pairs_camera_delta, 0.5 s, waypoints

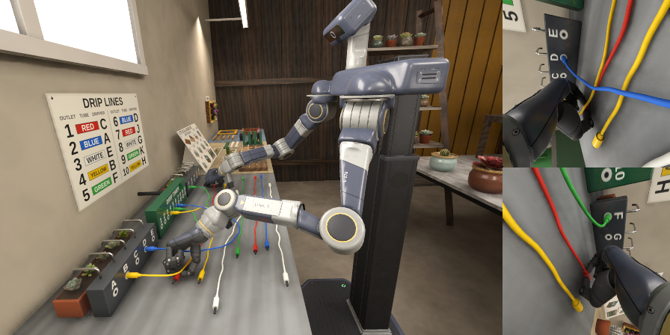R -193 102 1234, -4 53 85, -99 6 -9, 1, tips 17 35 106, 18 59 107, 7 44 67, -10 40 59, -21 40 53. L -195 293 620, -12 91 -39, 98 4 -22, 1, tips 18 -35 105, 18 -59 107, 7 -43 66, -10 -40 59, -21 -39 53. Base. Camera 458, -4 -95 -30

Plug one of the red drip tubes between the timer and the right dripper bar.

R: position x=+0 y=-19 z=-9 rotation rx=+0.0 ry=+0.2 rz=-0.2 grip=-1 thumb thumb_x=+1 thumb_y=+4 thumb_z=-2 index index_x=+1 index_y=-5 index_z=-2 middle middle_x=+0 middle_y=+1 middle_z=-4 ring ring_x=+0 ring_y=+1 ring_z=-3 little little_x=+0 little_y=+1 little_z=-2 | L: position x=+0 y=-21 z=-4 rotation rx=-0.1 ry=+0.1 rz=-0.3 grip=-1 thumb thumb_x=+0 thumb_y=-4 thumb_z=-2 index index_x=+1 index_y=+6 index_z=-3 middle middle_x=+0 middle_y=-1 middle_z=-3 ring ring_x=+0 ring_y=-1 ring_z=-3 little little_x=+0 little_y=-1 little_z=-2 | base forward=+0 left=+0 turn_left=+0.0
